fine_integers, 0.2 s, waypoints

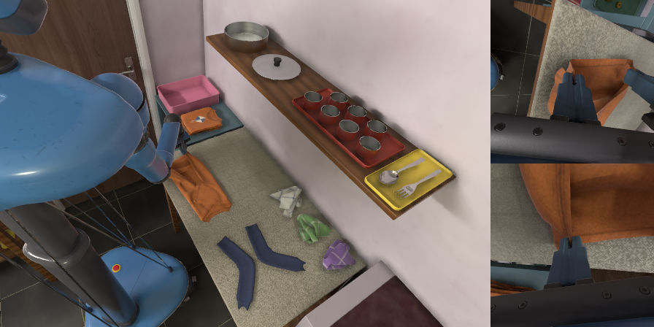R 564 -135 56, 12 -10 -99, -79 59 -16, 3. L 451 -42 69, 38 -28 -88, 70 -53 47, 3. Base. Camera -389 -605 1147, 66 9 -75, 22 -97 7
56385,-13546,5572,-13758,27461,-2218,314,45105,-4209,6950,24000,12013,3040,322,0,0,0

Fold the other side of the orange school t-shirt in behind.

55636,-12768,4530,-13611,27195,-2727,171,45171,-4145,6894,23667,11817,3361,486,1,-9,-1
